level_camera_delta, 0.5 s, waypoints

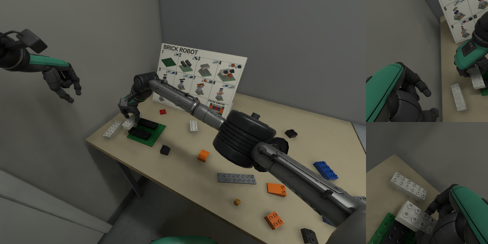R -217 418 436, 0 100 0, -92 0 39, 15, tips 16 26 124, 15 66 125, 6 45 62, -10 42 56, -22 42 51. L -330 240 355, 2 100 1, -6 1 -100, 12, tips 15 -28 125, 15 -65 126, 6 -44 74, -9 -40 66, -21 -39 60. Base. Head -2 40. Camera 483, 0 71 71, 100 0 0

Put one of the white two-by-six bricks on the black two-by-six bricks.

R512515501500499501485t502524493i504477493m500500500r500500500l500500500 L500500500500500500501t500500500i500501501m500500499r500500500l500500500 B500500500
